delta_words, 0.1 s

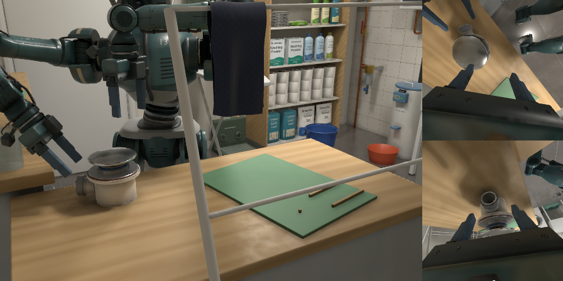R -339 353 864, 59 81 3, -5 0 100, 80. L -203 235 928, -1 100 0, 50 1 87, 80. Base. Camera 444, -1 33 94, 100 2 0

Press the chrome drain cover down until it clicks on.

R left 11 up 49 away 12 tipaway 0 L right 17 up 10 away 30 tipaway 0 B500500500
